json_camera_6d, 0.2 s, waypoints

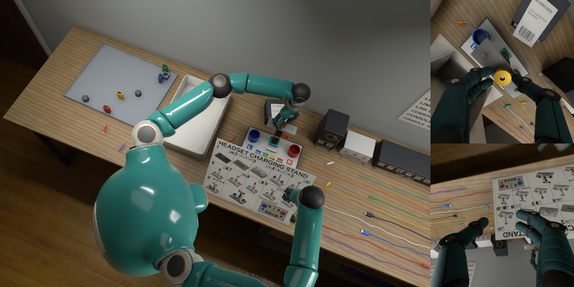R 298 208 1204, 7 21 97, -87 -46 17, 47, tips 0 -33 146, 12 31 146, -12 31 146. L 295 -87 1448, -9 43 90, 90 -36 26, 32, tips 0 25 145, 12 -24 147, -12 -24 146. Base. Camera 1492, 6 -41 -91
{"right": {"position": [0.298, 0.208, 1.204], "rotation": [-0.481, 0.863, -0.154, -0.873, -0.457, 0.167], "gripper": 0.047, "thumb": [0.000, -0.033, 0.146], "index": [0.012, 0.031, 0.146], "middle": [-0.012, 0.031, 0.146]}, "left": {"position": [0.295, -0.087, 1.448], "rotation": [-0.435, -0.829, 0.352, 0.896, -0.361, 0.257], "gripper": 0.032, "thumb": [0.000, 0.025, 0.145], "index": [0.012, -0.024, 0.147], "middle": [-0.012, -0.024, 0.146]}, "base": [0.000, 0.000, 0.000]}

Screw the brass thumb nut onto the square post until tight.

{"right": {"position": [0.298, 0.208, 1.204], "rotation": [-0.481, 0.863, -0.154, -0.873, -0.457, 0.167], "gripper": 0.047, "thumb": [0.000, -0.033, 0.146], "index": [0.012, 0.031, 0.146], "middle": [-0.012, 0.031, 0.146]}, "left": {"position": [0.294, -0.088, 1.448], "rotation": [-0.810, -0.556, 0.187, 0.580, -0.714, 0.392], "gripper": 0.031, "thumb": [0.000, 0.025, 0.145], "index": [0.012, -0.024, 0.147], "middle": [-0.012, -0.023, 0.146]}, "base": [0.000, 0.000, 0.000]}
